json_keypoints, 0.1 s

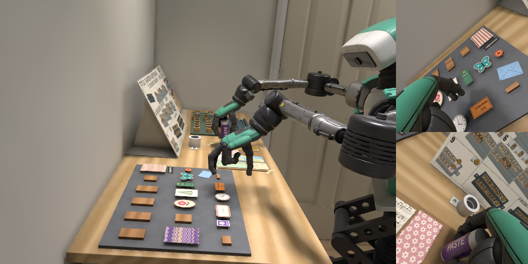R 610 -107 54, -8 -3 -100, 92 39 -9, 24, tips 15 26 124, 24 65 125, 6 64 124, -10 43 56, -22 42 51. L 461 276 75, 0 2 -100, -92 -39 -1, 83, tips 14 2 124, 24 -95 125, 6 -95 125, -10 -41 66, -21 -39 59. Base. Camera 220 1129 440, 36 -89 -28, -92 -39 6
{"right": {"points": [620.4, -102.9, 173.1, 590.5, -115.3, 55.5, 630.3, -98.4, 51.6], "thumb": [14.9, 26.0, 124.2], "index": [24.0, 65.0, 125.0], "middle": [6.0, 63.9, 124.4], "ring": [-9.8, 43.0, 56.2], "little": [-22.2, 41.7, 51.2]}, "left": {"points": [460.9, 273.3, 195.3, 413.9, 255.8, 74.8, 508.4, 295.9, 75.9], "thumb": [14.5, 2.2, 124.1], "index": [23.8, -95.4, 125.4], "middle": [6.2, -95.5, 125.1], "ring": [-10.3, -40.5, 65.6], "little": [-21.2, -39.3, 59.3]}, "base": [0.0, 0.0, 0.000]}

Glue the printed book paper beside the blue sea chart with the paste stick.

{"right": {"points": [620.0, -103.7, 172.1, 596.9, -113.3, 53.9, 623.3, -102.1, 51.3], "thumb": [16.9, 41.0, 120.2], "index": [22.6, 55.4, 122.3], "middle": [5.9, 58.8, 122.6], "ring": [-9.9, 42.4, 55.8], "little": [-21.9, 41.8, 51.3]}, "left": {"points": [465.2, 324.8, 195.6, 418.4, 307.7, 75.0, 512.9, 348.0, 76.4], "thumb": [14.5, 2.6, 124.2], "index": [23.8, -95.6, 125.4], "middle": [6.1, -95.6, 125.1], "ring": [-10.3, -40.6, 65.7], "little": [-21.2, -39.2, 58.8]}}
